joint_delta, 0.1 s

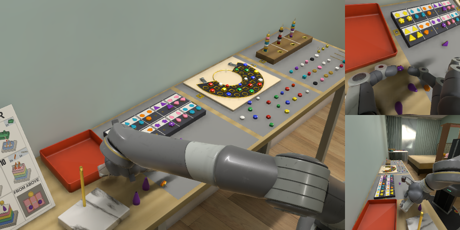R joints -68 46 -72 96 -9 64 126, 645 28 40, 23 -56 -80, -80 -58 18, 23, tips 0 -24 158, 30 122 159, 0 22 160, -30 123 158. Torso joints 506. Base. Camera 217 899 939, 27 -76 -59, -93 -37 5

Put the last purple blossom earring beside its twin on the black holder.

R501500502502502495500499t500500500i500504496m500500500r500502498 B500500500
